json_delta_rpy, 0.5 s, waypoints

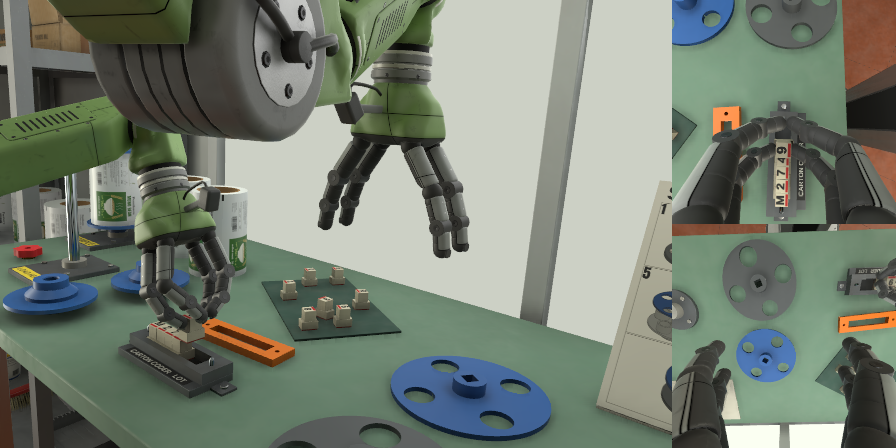R 367 -127 213, 0 0 -100, 0 100 0, 126, tips 18 -74 147, 18 74 147, -18 74 147, -18 -74 147. L 271 76 82, 0 -43 -90, -100 0 0, 0, tips 18 9 143, 18 -6 142, -18 -15 146, -18 14 146. Base. Camera -105 -446 335, 75 63 -21, 65 -76 5

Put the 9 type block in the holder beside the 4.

{"right": {"position": {"x": 0.4, "y": 0.3, "z": -0.1}, "rotation": {"roll": -0.4, "pitch": 0.1, "yaw": 0.0}}, "left": {"position": {"x": -0.3, "y": 2.0, "z": -25.2}, "thumb": {"thumb_x": 0.0, "thumb_y": -0.4, "thumb_z": -0.2}, "index": {"index_x": 0.0, "index_y": 1.6, "index_z": -1.0}, "middle": {"middle_x": 0.0, "middle_y": 11.8, "middle_z": -4.7}, "ring": {"ring_x": 0.0, "ring_y": -11.5, "ring_z": -4.8}}, "base": {"forward": -0.1, "left": -0.5, "turn_left": 0.0}}
